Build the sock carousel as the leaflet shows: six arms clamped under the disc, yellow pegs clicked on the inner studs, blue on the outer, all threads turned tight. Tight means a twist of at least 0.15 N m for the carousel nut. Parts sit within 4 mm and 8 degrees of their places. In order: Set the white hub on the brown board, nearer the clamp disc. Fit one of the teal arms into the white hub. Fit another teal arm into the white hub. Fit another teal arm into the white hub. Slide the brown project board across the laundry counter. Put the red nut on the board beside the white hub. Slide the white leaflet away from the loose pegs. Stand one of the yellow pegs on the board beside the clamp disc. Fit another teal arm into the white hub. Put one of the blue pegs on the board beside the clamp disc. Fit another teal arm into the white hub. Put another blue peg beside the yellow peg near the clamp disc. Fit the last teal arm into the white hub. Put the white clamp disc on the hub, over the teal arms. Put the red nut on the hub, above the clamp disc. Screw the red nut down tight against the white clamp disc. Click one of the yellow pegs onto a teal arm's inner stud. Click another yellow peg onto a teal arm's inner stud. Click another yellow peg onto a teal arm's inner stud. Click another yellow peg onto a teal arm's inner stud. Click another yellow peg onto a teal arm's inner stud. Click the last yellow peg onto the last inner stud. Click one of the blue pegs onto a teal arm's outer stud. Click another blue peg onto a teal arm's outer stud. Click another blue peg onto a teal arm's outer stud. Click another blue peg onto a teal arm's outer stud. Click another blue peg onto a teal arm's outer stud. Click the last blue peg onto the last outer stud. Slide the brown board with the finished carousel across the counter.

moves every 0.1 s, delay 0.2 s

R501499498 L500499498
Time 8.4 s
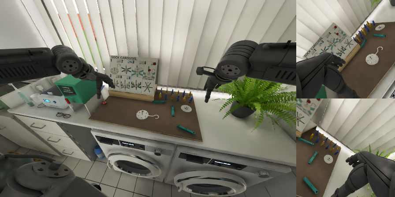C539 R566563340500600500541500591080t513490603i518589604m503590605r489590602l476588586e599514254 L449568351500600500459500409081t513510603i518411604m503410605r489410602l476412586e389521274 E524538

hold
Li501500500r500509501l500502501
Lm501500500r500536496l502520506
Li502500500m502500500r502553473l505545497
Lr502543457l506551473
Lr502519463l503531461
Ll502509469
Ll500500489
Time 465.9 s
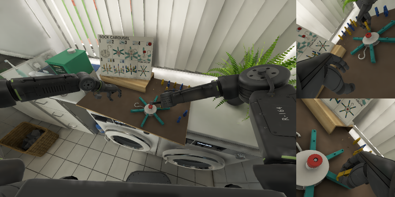C550 R523631348500600500510500599006t513529604i520548605m505547605r492533549l482534544e583548304 L450615350500600500427500432036t512485604i520437605m506436605r492466555l482467550e387545282 E502549

R501499500498480503500e515502493
hold
hold
R501499499500498500500t500519492i499489496m500492496r500501499
Rt499516494i499490497m501494497
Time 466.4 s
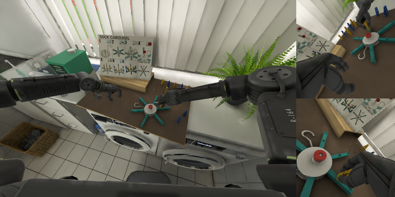C550 R523631348498600497485503599005t514529604i519549605m504545605r491535547l482535543e588548301 L450615350500600500427500432036t512485604i520437605m506436605r492466555l482467550e387545282 E502549

hold
Rt499511496i499495498m500495497
Rt500504499i499498499m499498499
Rt500499500i500501500m499500500
Rt500499500i500501500m499501500
Rt500499500i500502500m500502500
R501500499t500498500i500502500m500502500
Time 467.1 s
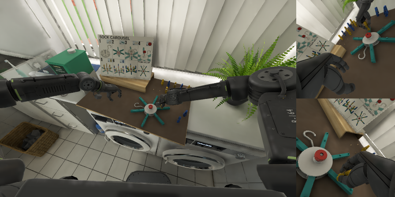C550 R523631348498600497483503599006t514529604i521548605m504547605r491535547l482535543e589548301 L450615350500600500427500432036t512485604i520437605m506436605r492466555l482467550e387545282 E502549

Rt500494500i500506500m500507500r500499501l500500501
Rt499492500i500511500m500510500r500499503l501498502
Rt499494500i499509500m501508500l500498504
Rt499497500i499504500r500499506l500499503
hold
Rl500500501
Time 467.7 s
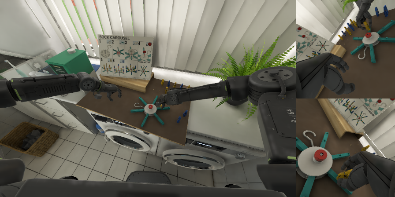C550 R523631349498600497483503599023t514522604i520558605m504557605r492534549l482533545e589548301 L450615350500600500427500432036t512485604i520437605m506436605r492466555l482467550e387545282 E502549

Rr500500502l500500501
Rl500500501
R501499499500502500500r500500501l501500501
R502500498501510499500l501500501
R502501498502519499500l500500501
R502501497502526498500l500500502
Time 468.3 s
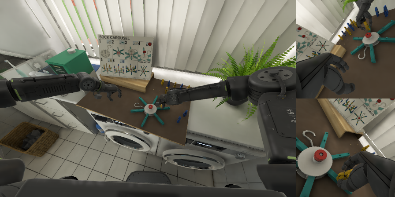C550 R524631349498600497484503599025t513521604i520558605m505558605r492533555l482533548e589548301 L450615350500600500427500432036t512485604i520437605m506436605r492466555l482467550e387545282 E502549

R502501498502528498500
R501500498502521498500
hold
hold
hold
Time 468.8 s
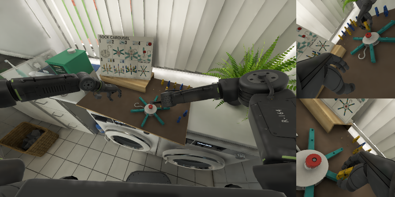C550 R524632348499600500516501599025t513521604i520558605m505558605r492533555l482533550e585551303 L450615350500600500427500432036t512485604i520437605m506436605r492466555l482467550e387545282 E502549

hold
hold
R501500501497503499500
R501500502494505499500t500502500i500498500m500497500
R500499502t500504500i500496500m500495500
Ri500496500m500495500
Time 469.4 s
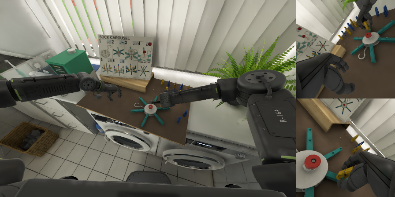C550 R524632348500600499519501598025t513521604i520558605m505558605r492533555l482533550e584552303 L450615350500600500427500432036t512485604i520437605m506436605r492466555l482467550e387545282 E502549

R500499499499501500500t500504500i500496500m500495500
Rt499503500i500496500m500495500
Rt499503500i500496500m500495500
Rt500503500i500496500m500495500
Rt500504500i500495500m500494500
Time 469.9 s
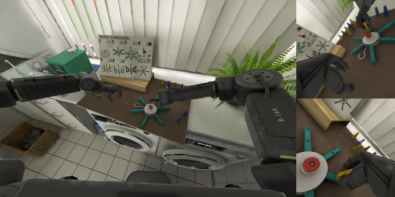C550 R524632349501600495523505597013t513526604i520552605m505551605r492533555l482533550e582552304 L450615350500600500427500432036t512485604i520437605m506436605r492466555l482467550e387545282 E502549

Rt500499500i500495500m500500499
Rt500501500i500499500m500498499
R501500499t501510497i499497498m500495497l500500499
Rt502518494i499494497m499491496r500500498l500500498
Rt502522491i498491496m499489495l501500498
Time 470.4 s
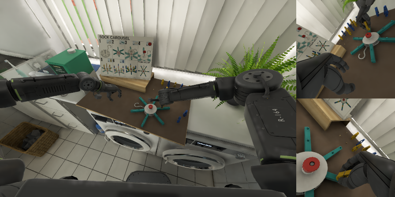C550 R524632349501600495523505597009t512526605i520548606m505548606r492533555l482533550e582552304 L450615350500600500427500432036t512485604i520437605m506436605r492466555l482467550e387545282 E502549

Rt502521492r500500497l501500498
Rl501500498
Rr500500498
Rr500500498l500500498
hold
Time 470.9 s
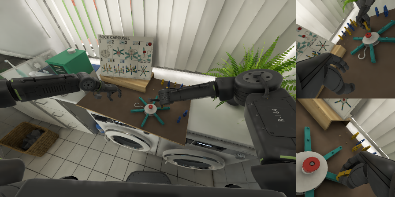C550 R524632349501600494523505597006t513528604i519547605m505546606r492533552l483533547e582552304 L450615350500600500427500432036t512485604i520437605m506436605r492466555l482467550e387545282 E502549

R501499499500499500500r500500498l500500498
R501499498501494500500e503498499
R501499498502488501500
R501499498503483501500r500501498l500501499
R501499498503481501500e511496495
R501499498503480501500
R501499497503481501500
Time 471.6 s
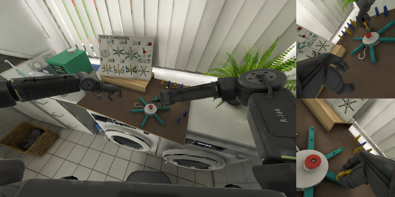C550 R524632349501600496512504599006t513528604i519548605m505546605r492533549l482533544e584551303 L450615350500600500427500432036t512485604i520437605m506436605r492466555l482467550e387545282 E502549

R501499498502486501500
Rt500520492r500501499l500501499
hold
hold
hold
